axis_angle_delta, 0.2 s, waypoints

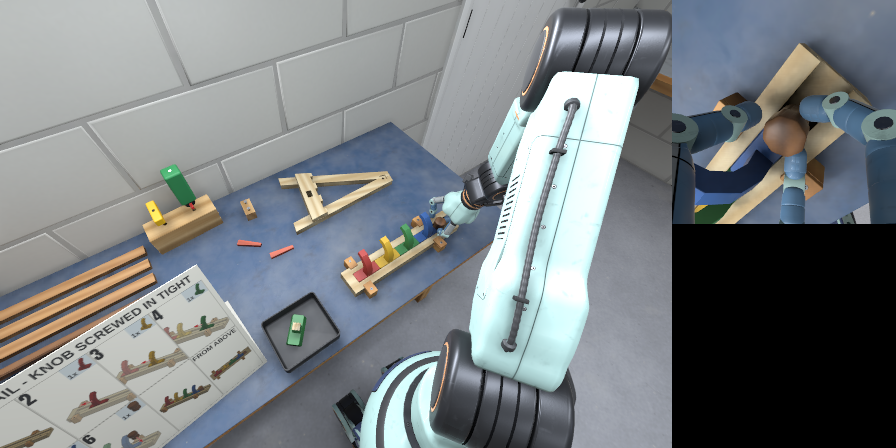R 318 -351 45, 30 6 -95, -94 -16 -31, 37, tips 0 -27 145, 25 7 145, -15 20 143. Base. Camera 34 173 760, 49 -30 -82, -51 -86 0

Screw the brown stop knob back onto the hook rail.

position: 0.0 0.0 1.0; rotation: 0.04 -0.05 1.00 0.9; gripper: 4.9; thumb: 0.0 -0.4 0.1; index: 0.3 0.8 0.2; middle: -1.5 -0.3 0.4
base: 0.0 0.0 0.0
